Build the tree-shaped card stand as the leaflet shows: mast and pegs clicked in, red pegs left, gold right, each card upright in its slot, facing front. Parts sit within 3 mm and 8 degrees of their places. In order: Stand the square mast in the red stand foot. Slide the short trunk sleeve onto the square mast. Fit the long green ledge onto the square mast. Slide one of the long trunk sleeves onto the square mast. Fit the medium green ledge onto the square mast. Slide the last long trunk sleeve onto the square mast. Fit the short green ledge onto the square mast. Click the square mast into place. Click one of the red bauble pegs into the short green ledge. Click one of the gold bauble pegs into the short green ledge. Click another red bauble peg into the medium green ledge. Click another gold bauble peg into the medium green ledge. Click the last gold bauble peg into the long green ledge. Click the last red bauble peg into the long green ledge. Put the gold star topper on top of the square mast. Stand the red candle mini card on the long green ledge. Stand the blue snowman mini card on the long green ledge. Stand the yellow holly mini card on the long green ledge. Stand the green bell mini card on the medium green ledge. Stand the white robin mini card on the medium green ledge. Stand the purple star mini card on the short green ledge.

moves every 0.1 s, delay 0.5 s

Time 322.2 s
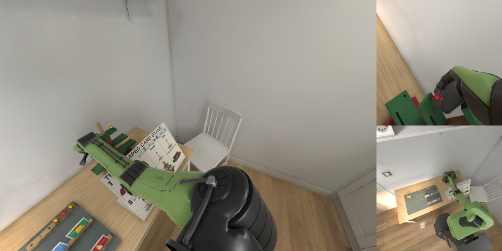C539 R364639360491592538403483518014t515530624i524559625m507560625r490543556e455602303 E440539

Rt501511497m499495498
R501506499t501511497i498493498m499494498
hold
Rm500493498
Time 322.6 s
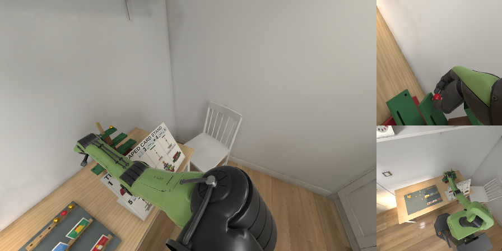C539 R364640359491591541402484515014t515531624i524559625m507560625r490543556e455603303 E440539

hold
hold
R502508500
R503510500499500498500
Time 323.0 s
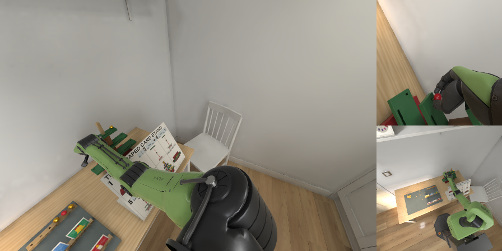C539 R364640359492591541402485513013t514531624i523559625m506560625r490543556e455603303 E440539

R503510500
hold
hold
R502506501
R500495501t502509498i500497499m500496498
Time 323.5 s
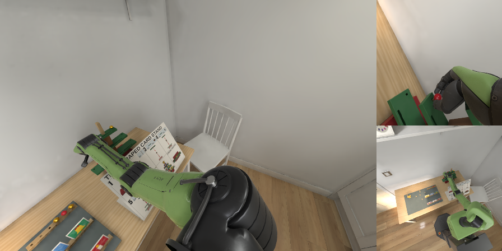C539 R364640359491591541402485513013t514531624i523559625m506560625r490543556e455603303 E440539

R500491500t500501500i501501500m500499500
R500491499
R500491500i500499500
R500492500t500500501i500500501
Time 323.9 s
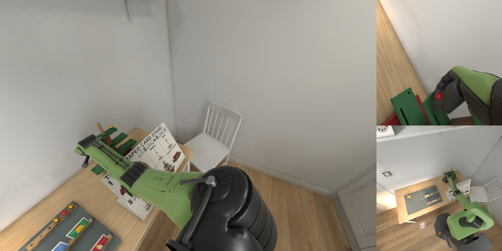C539 R365642359493591541402487513001t515538622i522554624m506555624r490543556e455603302 E440539

hold
hold
Ri500499500r500499501
hold
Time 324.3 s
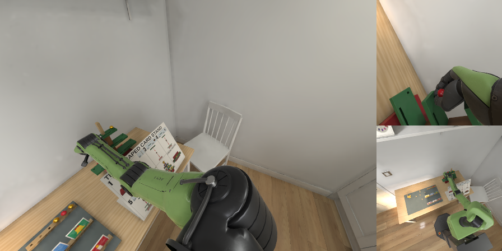C539 R365639359493591541402487514000t515540622i523555624m506554624r490543556e455603303 E440539

Rm500499501r500499502
Ri500499500
Rt500501500m500499500
Ri500498500m500499500 B500500506
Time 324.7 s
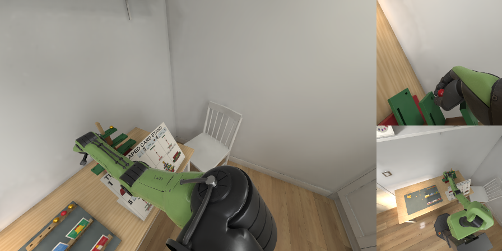C539 R365638359493591540402487514000t515540623i523555625m506554624r490543556e455603303 E440539

Rt500502500 B500500518
Rm500499500 B500500532
R498500499m500498500 B500500544
R498500498t500502500i500499500 B500500554
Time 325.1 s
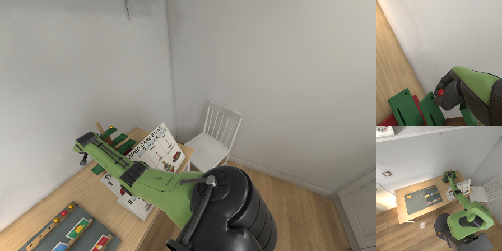C539 R365638359493591540402487514000t515539623i523554625m506553625r490542558e455603302 E440539

Ri500498500 B500500563
R500500499t500502499 B500500569
Rt500503499i500498499m500498499 B500500574
Ri500498499 B500500577
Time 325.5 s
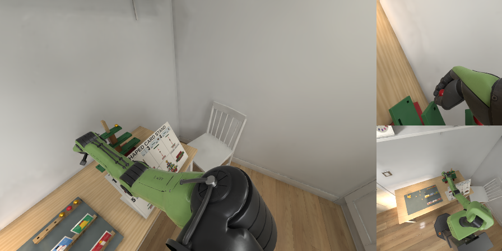C539 R365638359493591540402487514000t515541623i523553625m506552624r490542558e453603301 E440539

B500500577
B500500575
B500500570
R500499500500500500500 B500500563
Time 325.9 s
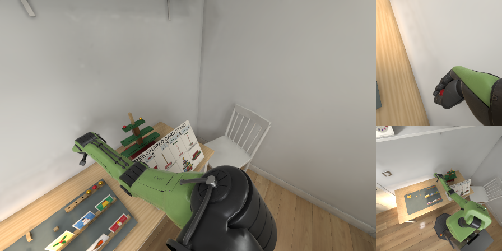C539 R364638358493591540402487513000t515541623i523552625m506551625r490542558e453603301 E440539

B500500555
B500500544
B500500532
R501500500 B500500520
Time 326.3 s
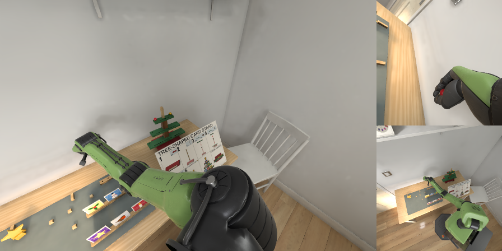C539 R365638358493591540402487513000t515542623i524551625m506550624r490542558e453603301 E440539

R501500501
R501500501
hold
hold
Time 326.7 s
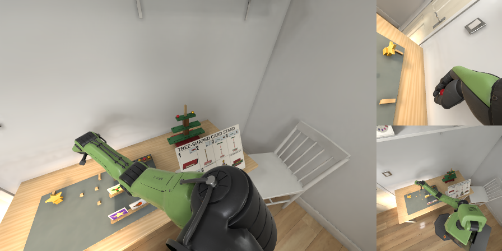C539 R365638359493591540402487513000t515542623i524551625m506550624r490542558e454602302 E440539

hold
R501501500
R509507503498504501500
R519515506495508502500
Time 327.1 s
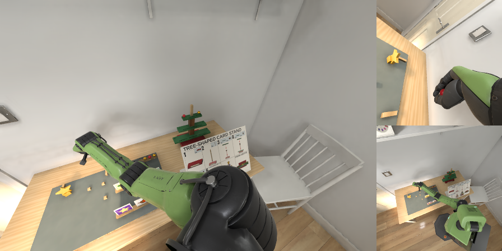C539 R365638359493591540402487514000t515542623i524551625m506550624r490542558e455602303 E440539

R529523508493511503500
R535527509492514503500
R538529510491515504500
R538529511492516504500
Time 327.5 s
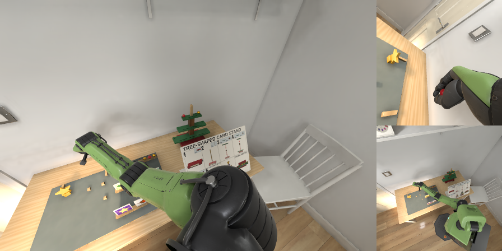C539 R366639359494592539402486516000t515542623i524551625m506550624r490542558e456604303 E440539

R538529510491516503500
R537529510491516503500
R537528510492516503500
R535526510492516503500
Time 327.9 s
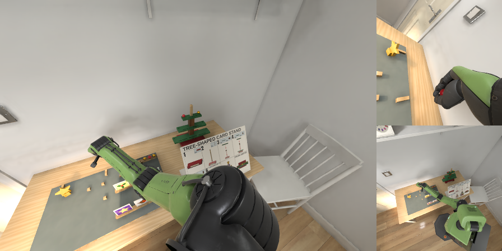C539 R380650363496595530408485536000t515542623i524551625m506550624r490542558e467614303 E440539

R531523509493514503500
R526519507495512502500
R519515505496509502500
R515511504497507501500
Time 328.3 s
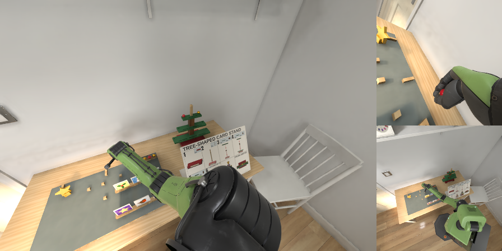C539 R396663366497598518421486559000t515542623i524551624m506550624r490542558e479622304 E440539

R511508503498505501500
R508506502498504501500
R506504502499503500500
R505503502499502500500
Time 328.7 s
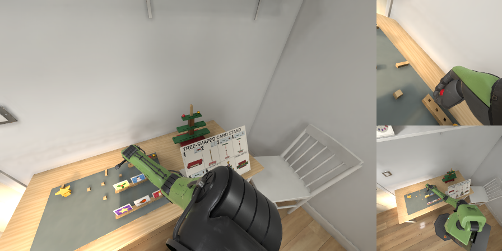C539 R407671369495599510433489574000t515542623i523551624m506550624r490542558e487625305 E440539

hold
R501501500500501500500
hold
hold
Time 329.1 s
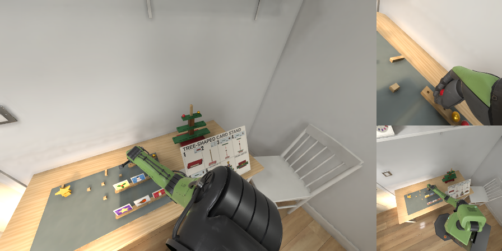C539 R411674370495600508438491578000t515542623i523551624m506550624r490542558e490626305 E440539

R500499500500500500500
hold
hold
hold
R499500499
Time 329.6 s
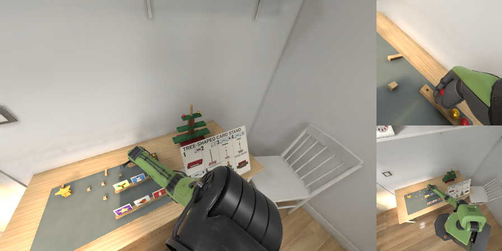C539 R412674370495600507439491579000t515542623i523551624m506550624r490542558e490626306 E440539

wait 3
Rt500501500i499500500m500499500r500500501
Rt500497501i500504501m500504501r500499504
Rt500493501i501508501m500509501r500498507
Rt500492501i501509501m500510501r500498507
Ri500506500
Rm500503500
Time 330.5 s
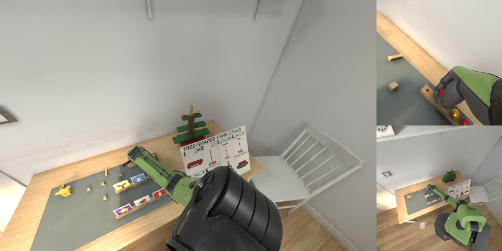C539 R412675370495600507439491579000t515542623i523551624m506550624r490542558e490626305 E440539

hold
hold
hold
hold
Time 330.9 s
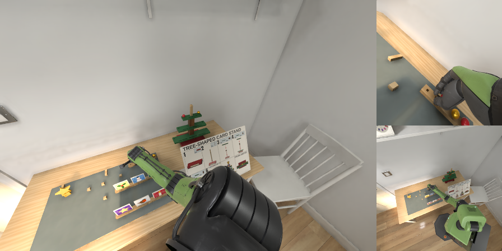C539 R412674370495600507439491579009t515535624i524559626m506559626r490540565e490626305 E440539

hold
R500491500
R500480500
R500467500501501500500
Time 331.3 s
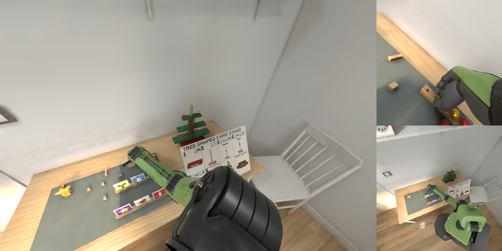C539 R412674370495600507439491579012t515533624i523560625m506561625r490540566e490626305 E440539

R499459501502501500500
R497454505503501503500
R496451509505502505500
R496449511506502508500
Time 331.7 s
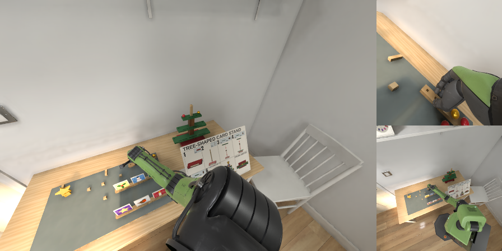C539 R412672370495600507440491579012t515533625i523560625m506561625r490540566e491626306 E440539

R497449512507502509500
R499450512507502510500
R500450512508502511500
R502449511509502511500
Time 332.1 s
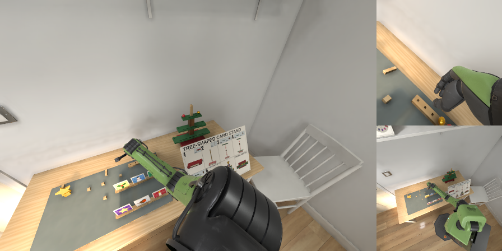C539 R411654372492599511441486580012t515533625i523560625m506561625r490540566e491624309 E440539

R504449510509502512500
R507450508510502513500
R510451506510501513500
R514455504511500513500
